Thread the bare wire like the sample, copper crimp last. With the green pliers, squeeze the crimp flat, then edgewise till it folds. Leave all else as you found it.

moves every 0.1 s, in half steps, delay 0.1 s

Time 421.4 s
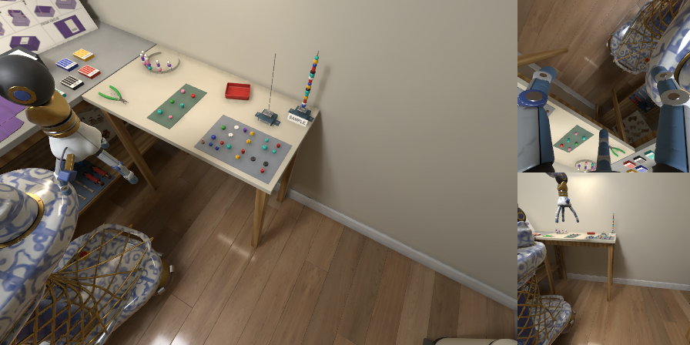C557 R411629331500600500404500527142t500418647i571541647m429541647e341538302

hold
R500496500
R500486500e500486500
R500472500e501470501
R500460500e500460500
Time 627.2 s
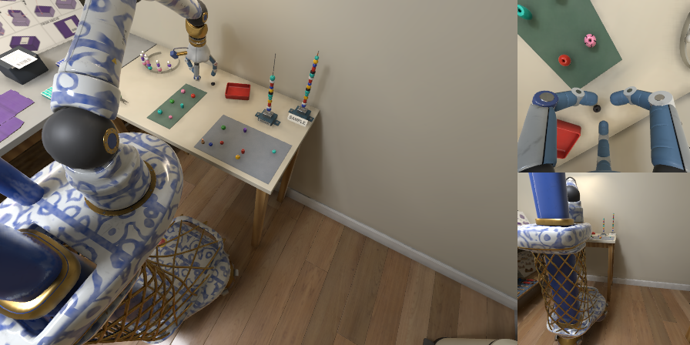C557 R447662469489599507502493600046t500482633i516509633m451528647e432555400

R521502507499476493500t500496500m511494499
R520502506499476493500t500500499m511494495
R520504506497474494500t500502500m511494491
R521504507497474494500m511494487
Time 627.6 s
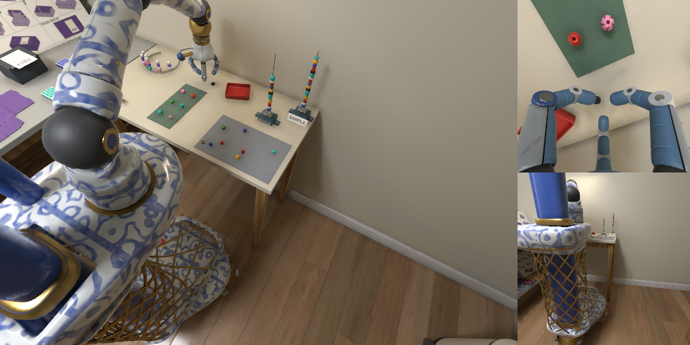C557 R452663471493600503480495598036t500480632i516509633m466520642e434560401

R521504504497476491500m510495490
R520502506497476491500m509495494
R518502507497476494500m509495498
R516504504499482496500t500497500
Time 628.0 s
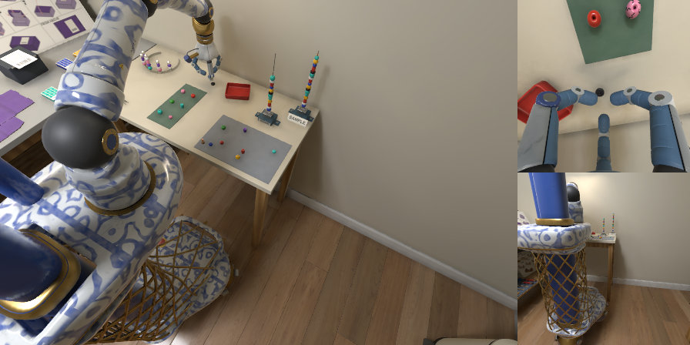C557 R457663472498600501464499593027t500482633i516509633m476514633e435563402

R511502503499488496500t500502498i495497497m503498498
R504500501500492497500t500501500i499500500m501499500
Rt500500499i499500500m501499500
Rt500503498i495497497m507496497
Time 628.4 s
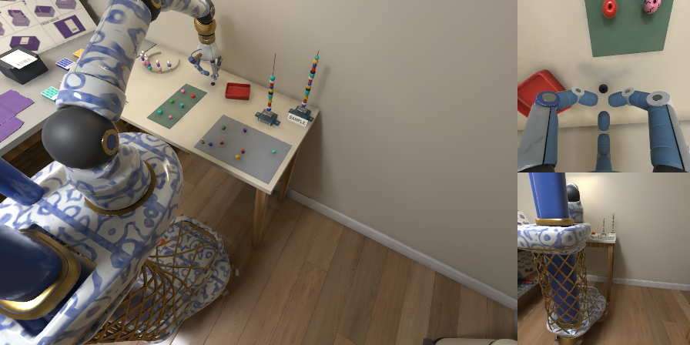C557 R459664473500600500456500590022t500482632i514508632m481511632e436566403

Rt500500501i502501501m501499501
Rt500500501i500499500m501500500
Ri504502502m500500502
hold
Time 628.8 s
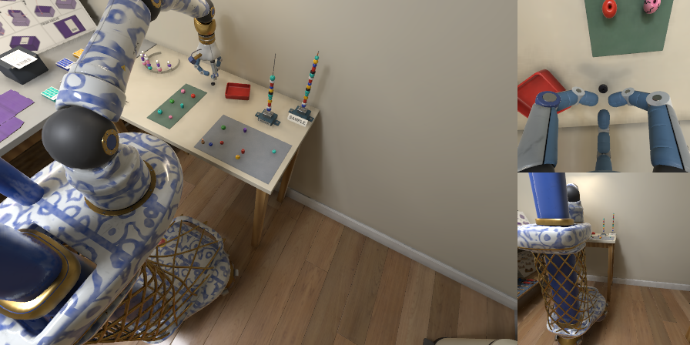C557 R458664473500600500456500590020t500482632i515508632m484510632e436565403

hold
R503510500
R503522500
R503528500
R501528501
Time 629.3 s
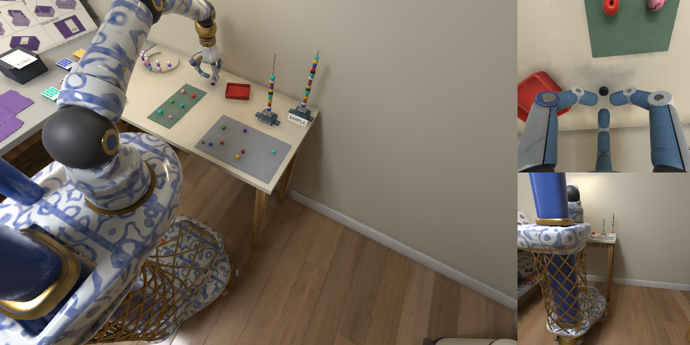C557 R459667473500600500456500590020t500482632i516509632m484509632e437567403

R501530501
R503528500
R501524499
R500518500
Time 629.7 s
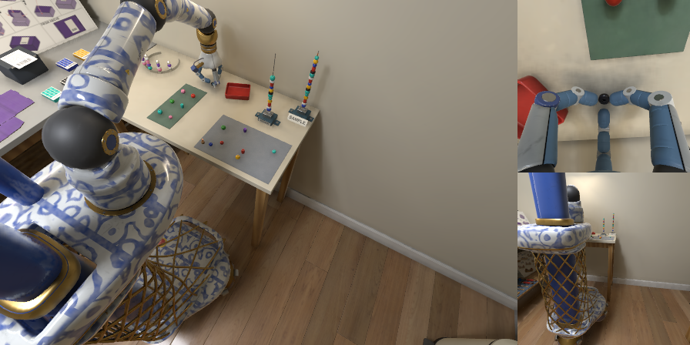C557 R459674473500600500456500590020t500482632i516509632m484509632e438573405

hold
R500502500
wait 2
Rt500505500i496498500m504498500
R500502500
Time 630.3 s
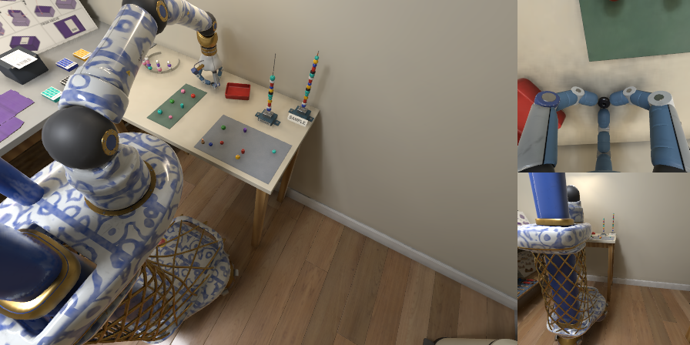C557 R459675473500600500456500590019t500483632i515509632m485509632e438573405

Rt500505500m504498500
Rt500499500i499500500m500499500
Rt500500499i498499499m502499499
Rm502499498
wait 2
Rm501499499
hold
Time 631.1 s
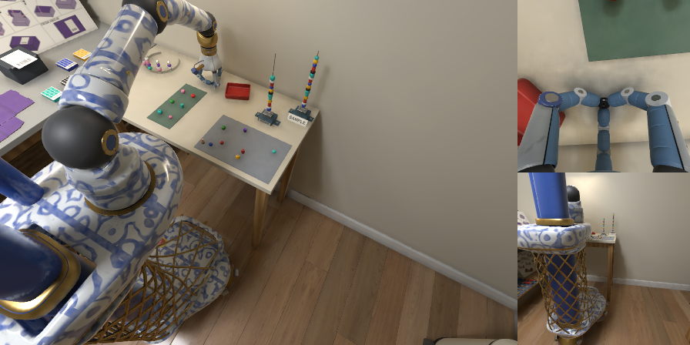C557 R459675473500600500456500590014t500485632i513507632m487507632e438574405

hold
hold
R501500499
R501496499
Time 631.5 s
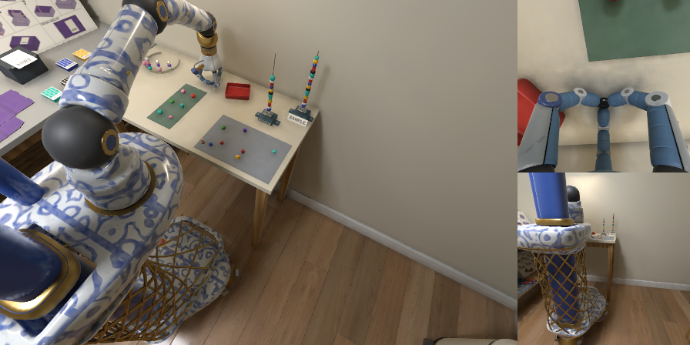C557 R459675473500600500456500590014t500485632i513508632m487507632e438574405

R500482500
R501468499
R504458487e489462494
R509456475e492448489
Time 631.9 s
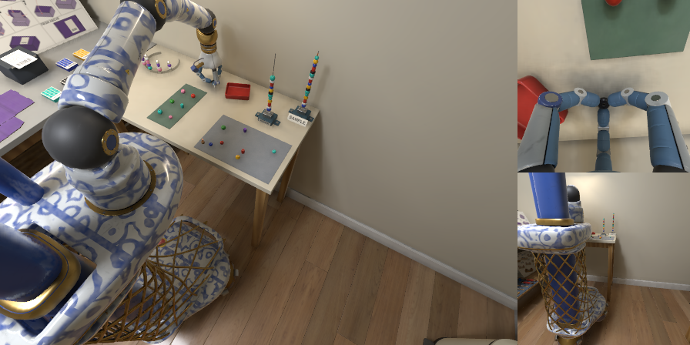C557 R459671473500600500456500590014t500485632i513508632m487507632e437571404

R516470453
R525488434
R529496424
R529498421
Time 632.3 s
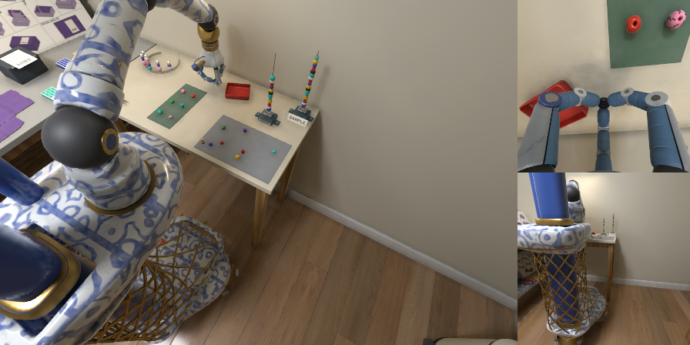C557 R463665463500600501456499590014t500485632i513508632m487507632e437558400

R530500420
R529500421
R529498421
R530498420
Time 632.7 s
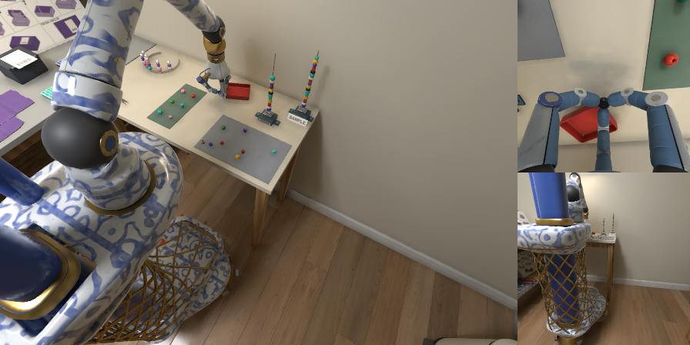C557 R470665446500600501456499590014t500485632i513508632m487507632e441546394

R530500420i499498499m502500500
R529500421
R529498421
R530498420
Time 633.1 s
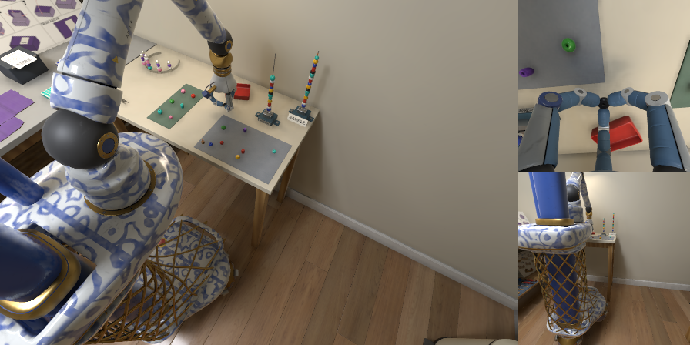C557 R476665429500600501456499590014t500485632i514507632m487508632e447539387

R529500421t500501500i498500500m501499499
R529500421t500501501i499501501m501499501e521482470
R523500435t500504501i496499501m503498501e517486478
R512500469t500504501m503498501e509494489
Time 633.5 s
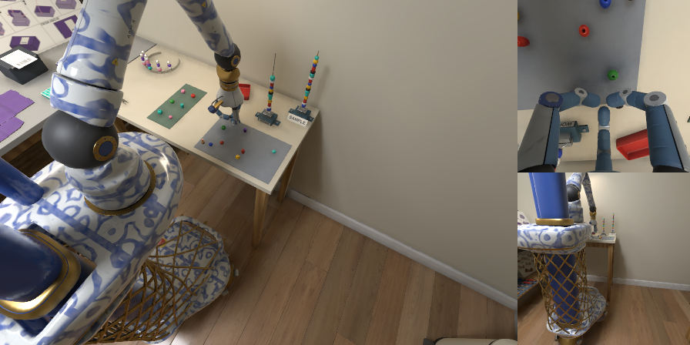C557 R484665409500600501456499590011t500486632i512506632m489507632e454533378

Rt500505500i496498500m504497500e501500499
Rt500505500i496498500m505497500
Rt500505500i496498500m505497500
Rt500501500i501500500m500500499
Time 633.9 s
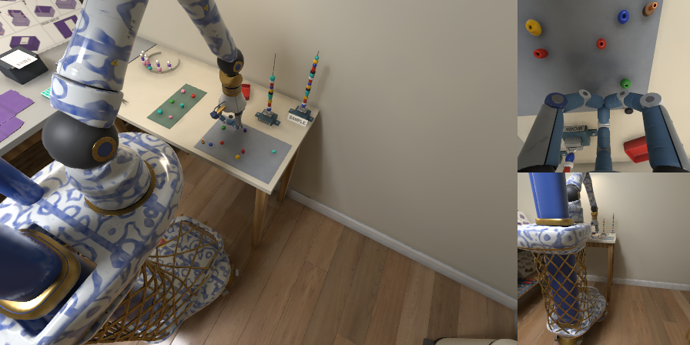C557 R485665407500600500456500590001t500492633i508504633m493504633e455533378

R497500514500496500500t500492499i506503499m493504498
R494502534500492500500t500487499i510506499m489506498
R490506555500488500500m491505500
R488508571500486500500t500494500
